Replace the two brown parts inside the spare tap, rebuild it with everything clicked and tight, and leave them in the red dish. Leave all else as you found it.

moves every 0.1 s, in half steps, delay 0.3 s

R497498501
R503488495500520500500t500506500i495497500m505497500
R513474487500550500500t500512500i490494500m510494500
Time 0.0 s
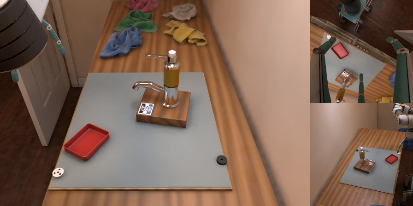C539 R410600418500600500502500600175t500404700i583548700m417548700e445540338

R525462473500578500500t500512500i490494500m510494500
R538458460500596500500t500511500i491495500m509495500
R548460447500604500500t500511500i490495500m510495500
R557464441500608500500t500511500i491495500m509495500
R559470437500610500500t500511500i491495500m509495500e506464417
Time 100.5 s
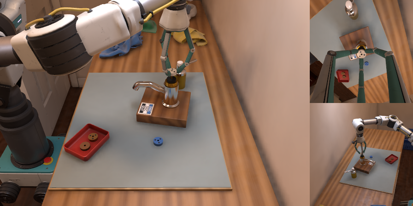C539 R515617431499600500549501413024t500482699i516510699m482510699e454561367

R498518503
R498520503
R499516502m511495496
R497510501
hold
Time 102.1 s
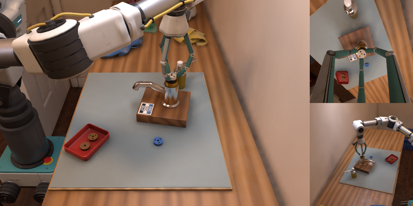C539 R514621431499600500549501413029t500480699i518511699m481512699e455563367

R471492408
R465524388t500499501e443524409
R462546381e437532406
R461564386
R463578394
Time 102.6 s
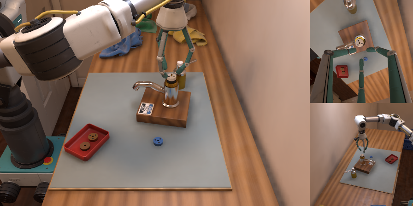C539 R512614421500600500549500413039t500475699i522513699m477513699e451560362

R467596408
R472608422
R478618443
R484618460
R490602478e483542478
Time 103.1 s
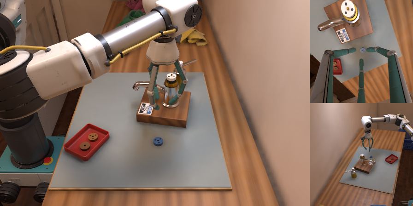C539 R505628400500600501549501413039t500474700i522513699m477513699e439568344

R493578491e491530488
R497546498e498514496
Re498512496
hold
hold
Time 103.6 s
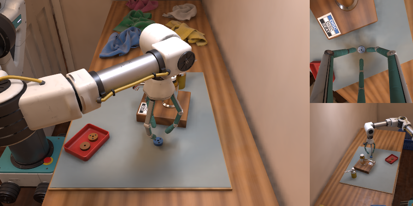C539 R503649393499600500549501413039t500474700i522513699m477513699e433577337

hold
hold
R499514502
R499530502
R499542502
R497540501
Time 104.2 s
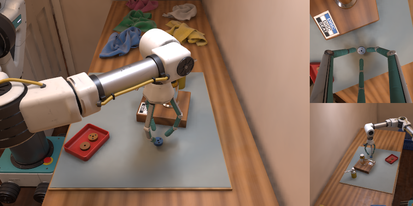C539 R503650393499600500549501413039t500474700i522513699m477513699e433578337

R497526501
hold
hold
hold
hold
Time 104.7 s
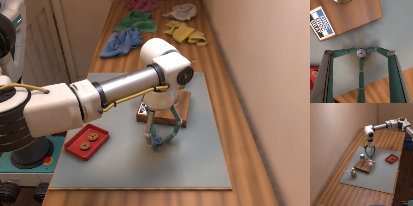C539 R503657393499600500549501413039t500474700i522513699m477513699e433581337

Rt500504500i498499500m502499500
Rt500506500i496498500m504498500
Rt500506500i496498500m504498500
Rt500506500i496498500m504498500
Rt500506500i496498500m504497500
Rt500501499i496497500
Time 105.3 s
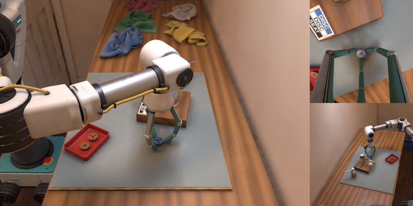C539 R503658393499600500549501413034t500478700i521512699m479512699e433581337

Rt500504499i496497499m504497499
Rt500508497i491494497m509495497
Rt500513496i486492495m514492495
R498498503
Ri486492494
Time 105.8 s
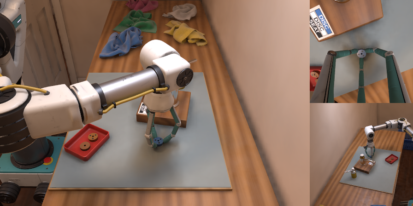C539 R503657392499600500549501413027t500481700i517510700m482511700e433581337

Rt500510497
hold
hold
R499476502
R499452502
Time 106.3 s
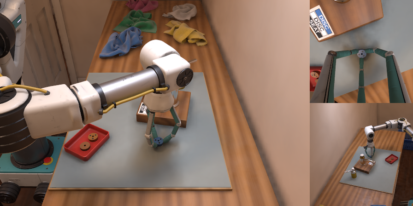C539 R503658393499600500549501413024t500483699i517510699m483510699e433581337

R500416507
R502388515e508456514
R505370526
R509362540
R514366558
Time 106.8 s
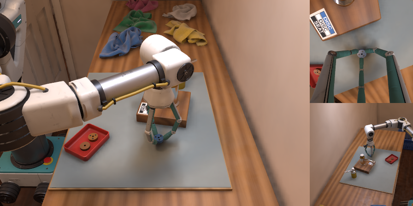C539 R503650393499600500549501413024t500483699i516510699m483510699e434578338

R519376572
R525388590i487491495m514493495
R528400605e559450580
R532418617e560450590
R532432625
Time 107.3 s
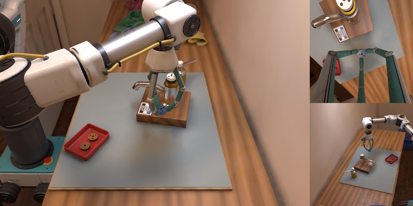C539 R506628400499600500549501413024t500483699i516510699m483510699e438569344

R532460617
R527488603
R518518571
R509534543
R502530520
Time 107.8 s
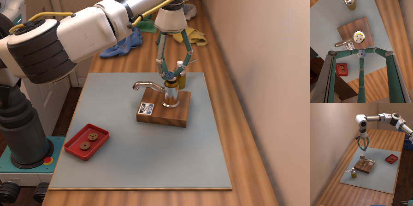C539 R512612424499600500549500413024t500483699i517510699m484511699e452559364

hold
hold
hold
hold
hold
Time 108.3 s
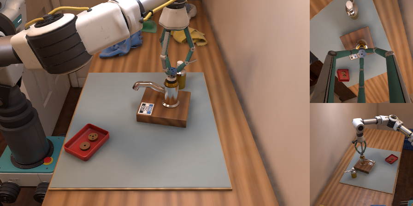C539 R514617431499600500549500413024t500483699i517510699m484511699e454561367

Ri486493495m513492495
hold
hold
R497502501
R497506501
R496512500
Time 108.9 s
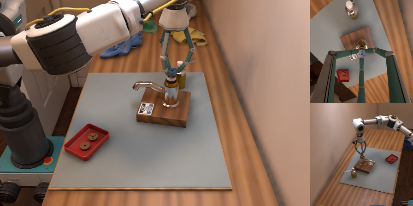C539 R514617431499600500549501413024t500483699i517510699m483511699e454561367

R496514502
R496510502
hold
hold
hold
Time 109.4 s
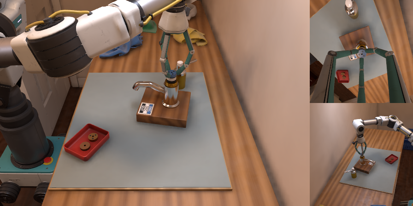C539 R514619431499600500549501413024t500483699i517510699m483511699e454562367

Rt500507498i489494496m510494496
R499494502t500502499i496498499m503498499
Rt500499500i501500500m499500500
R499490502t500499500i501501500m499501500
R498474503t500499500i502501500m499501500
R499458506500496500500t500498500i502501500m498501500
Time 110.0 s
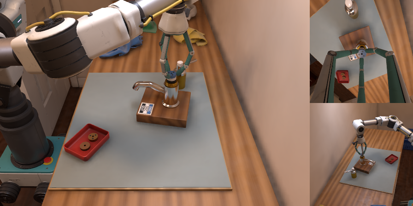C539 R514620431499600500549501413026t500482699i517511699m483511699e454562366

R502448520500482500500t500493500i504502500m496502500
R509452540500464500500t500488500i509505500m491505500
R517468569500438500500t500486500i512506500m488506500
R526488593500416500500t500490500i508504500m492504500
R528506608500392500500e543508596
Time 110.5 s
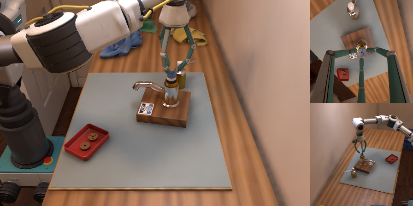C539 R515613433499600500555501417041t500474699i523514699m477514699e455559370

R530518614501376498500e540512596
R530526614501370498500
R528534613501372498500
R528546608501388498500
R526556597501408498500
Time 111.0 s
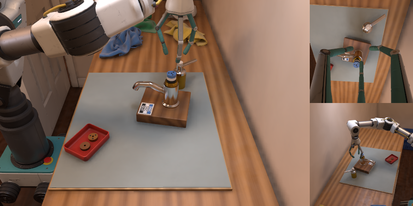C539 R520613450499600500593501462059t500464699i531518699m469518699e461559383

R519556570501434498500
R507552542501458498500
R503536518501476498500
hold
hold
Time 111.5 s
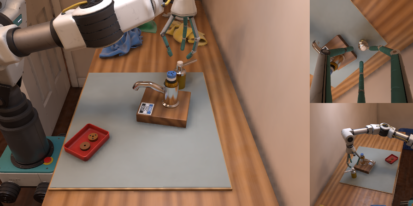C539 R525623469499600500596501529059t500464699i531518699m469518699e467565402

hold
hold
R496516502
R496536502
R496564502
R498584503
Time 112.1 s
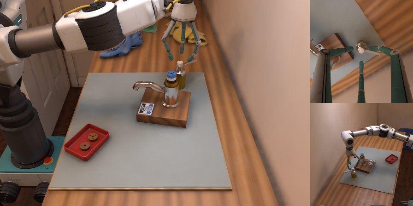C539 R525626469499600500594500534059t500464699i531518699m469518699e467567402

R498598503
R498598503
R496586502
R496566502
R497540501
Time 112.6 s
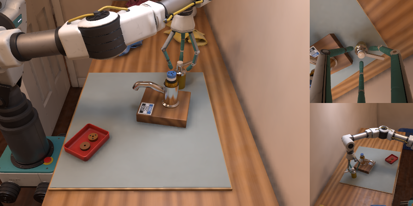C539 R525640469499600500594500534059t500464699i531518699m469518699e469575400

hold
hold
hold
hold
Rt500505500i496498500m504498500
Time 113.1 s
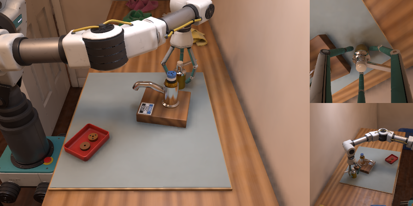C539 R525651470499600500594500534059t500464699i531518699m469518699e469579399

hold
Rt500505500i496498500m504498500
Rt500505500i496498500m504497500
Rt500505500i496498500
Rt500499500i500499500m499500500
Rt500509498i488493497m513493497
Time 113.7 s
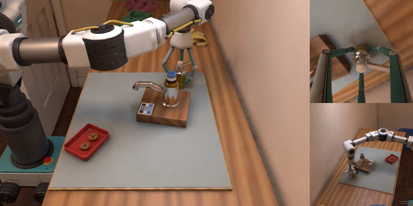C539 R525651470499600500594500534050t500469699i528516699m472516699e469580399

Rt500520494i475485491m526485491
Rt500529491i465480486m535479486
Rt500527491
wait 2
R499476502
R497452501
R497414498
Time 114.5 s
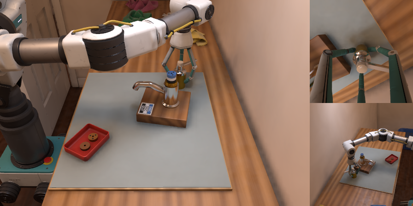C539 R525651470499600500594500534044t500473698i525514699m475515699e469580399

R493384491
R490364478
R489358463e483430485
R484362446
R479368431t500525492i465481486m535480486
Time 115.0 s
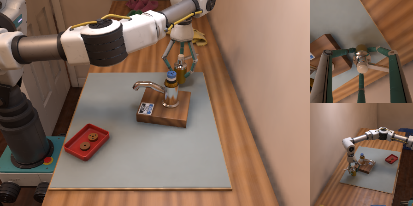C539 R525639469500600500594500534044t500473698i525515699m474515699e468572399

R473382414
R469396400
R465410388500498500500
R463426382
R466450386
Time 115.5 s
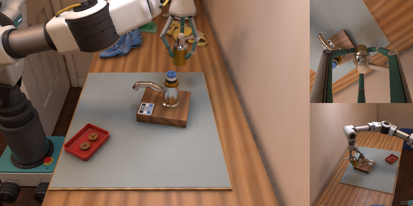C539 R522617458500600501594500534044t500474698i525515699m475515699e464562392

R468476399
R476506427
R484526457
R491526483
R496516495497500501500
